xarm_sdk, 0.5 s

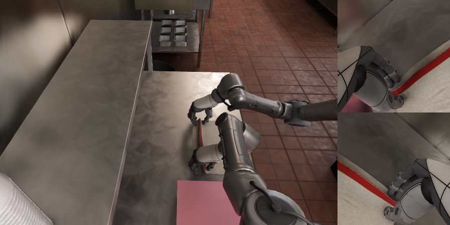R 508 -482 17, 1 0 -100, 100 -1 1, 20, tips 15 31 134, 25 67 135, 6 67 135, -11 67 131. L 509 -249 17, 1 0 -100, -100 1 -1, 24, tips 15 -28 134, 25 -69 135, 6 -68 135, -11 -67 131. Camera 616 230 787, 3 -71 -71, -100 -4 0
right.set_servo_cartesian([507.7, -481.7, 17.4, 179.5, 0.1, 89.5])
right.set_gripper_position(164)
right.move_thumb(15.3, 30.6, 133.9)
right.move_index(24.7, 66.7, 135.3)
right.move_middle(6.4, 66.7, 134.9)
right.move_ring(-11.1, 66.6, 131.5)
left.set_servo_cartesian([508.9, -248.6, 17.5, -179.5, 0.0, -90.5])
left.set_gripper_position(197)
left.move_thumb(14.9, -28.2, 134.5)
left.move_index(25.0, -69.3, 135.4)
left.move_middle(6.4, -67.5, 135.2)
left.move_ring(-11.2, -67.4, 131.4)

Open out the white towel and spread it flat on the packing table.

right.set_servo_cartesian([508.2, -482.0, 11.7, 179.7, 0.0, 89.5])
right.set_gripper_position(0)
right.move_thumb(20.6, 73.0, 114.5)
right.move_index(21.4, 39.9, 124.1)
right.move_middle(5.4, 52.6, 129.8)
right.move_ring(-11.1, 59.7, 131.5)
left.set_servo_cartesian([509.2, -248.7, 11.4, -179.5, 0.1, -90.5])
left.set_gripper_position(0)
left.move_thumb(21.4, -74.7, 113.2)
left.move_index(21.7, -42.6, 124.6)
left.move_middle(5.5, -53.1, 129.1)
left.move_ring(-11.2, -61.3, 131.5)
